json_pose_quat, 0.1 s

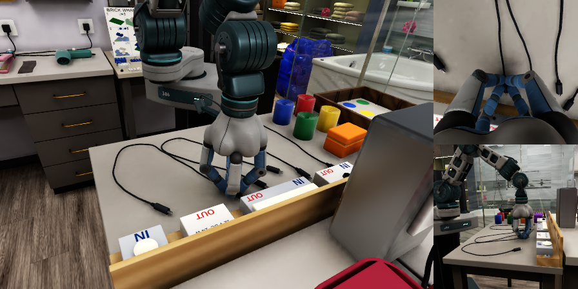R 507 272 19, 0 0 -100, -24 97 0, 12, tips 0 -13 156, 11 0 155, 0 18 158, -17 0 157. Base. Camera 908 334 360, -83 -20 -53, -26 96 5
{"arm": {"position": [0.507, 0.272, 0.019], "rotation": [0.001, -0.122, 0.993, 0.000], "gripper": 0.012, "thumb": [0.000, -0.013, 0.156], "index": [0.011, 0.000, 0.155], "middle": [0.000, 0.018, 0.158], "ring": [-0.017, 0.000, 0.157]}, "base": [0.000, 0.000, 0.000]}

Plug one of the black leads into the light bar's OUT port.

{"arm": {"position": [0.508, 0.273, 0.017], "gripper": 0.000, "thumb": [0.000, -0.012, 0.155], "index": [0.007, 0.000, 0.154], "middle": [0.000, 0.010, 0.154], "ring": [-0.008, 0.000, 0.153]}, "base": [0.000, 0.000, 0.001]}
